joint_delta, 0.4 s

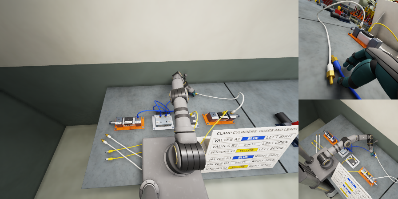R joints 1 77 -23 43 -24 82 150, 545 -243 869, 12 -41 -91, -82 -56 14, 26, tips 13 20 105, 20 58 106, 5 59 105. Torso joints 581. Base. Camera 13 154 1544, 59 -3 -81, -6 -100 0

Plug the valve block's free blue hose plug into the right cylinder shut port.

R500477500556510484519500t500501500i500499500m500500500 B500500500
